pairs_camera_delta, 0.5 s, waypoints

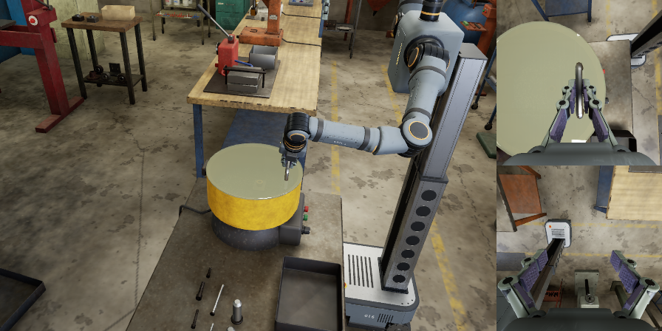R 336 -654 1764, -3 83 56, 17 -55 82, 106. L 131 -10 1304, -3 42 91, 98 20 -6, 11. Camera 997, 3 -83 -56

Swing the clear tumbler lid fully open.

R: position x=+0 y=+0 z=+0 rotation rx=+0.0 ry=-0.1 rz=+0.1 grip=+1 | L: position x=-34 y=-91 z=-55 rotation rx=+1.7 ry=-6.5 rz=+9.4 grip=-11
